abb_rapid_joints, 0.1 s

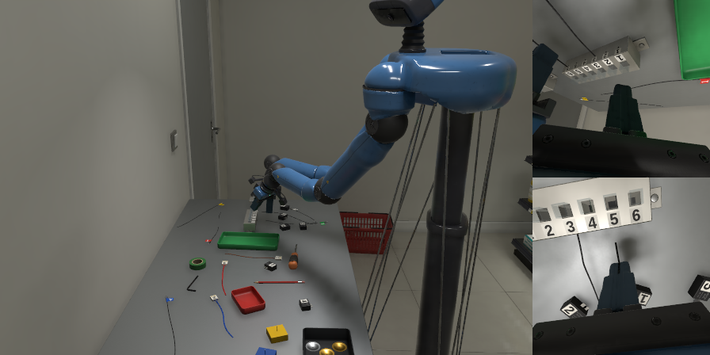R joints 13 26 71 0 -91 151, 599 -333 51, 9 -2 -100, 27 -96 4, 1. L joints -41 36 57 -12 -58 20, 624 -209 112, 54 -24 -81, 41 91 0, 0. Torso joints 770. Base. Camera 6 1523 853, 29 -90 -32, -95 -30 -2
T_ROB_R: MoveAbsJ [12.8,25.8,70.9,0.0,-91.3,151.2], vmax, fine, tool0;
T_ROB_R: g_MoveTo 0.9;
T_ROB_L: MoveAbsJ [-41.1,36.2,56.7,-11.5,-58.4,19.7], vmax, fine, tool0;
T_ROB_L: g_MoveTo 0.0;
Set_torso [770.2];
Set_base [0.0,0.0,0.0];

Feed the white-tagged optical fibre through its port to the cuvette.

T_ROB_R: MoveAbsJ [12.5,29.1,62.9,0.0,-90.2,151.4], vmax, fine, tool0;
T_ROB_R: g_MoveTo 1.5;
T_ROB_L: g_MoveTo 1.2;
Set_base [0.0,0.1,0.0];
